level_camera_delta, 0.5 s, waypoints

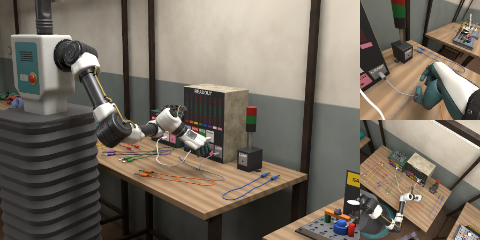R 93 506 1668, 23 88 41, 87 0 -49, 7, tips 18 31 107, 18 63 108, 6 43 73, -10 40 65, -21 39 59. Base. Camera 1435, 0 21 98, 100 0 0

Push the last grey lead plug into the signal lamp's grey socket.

R415515605498460501504t500496499i499504500m500500500r500500500l500500501 B500500500
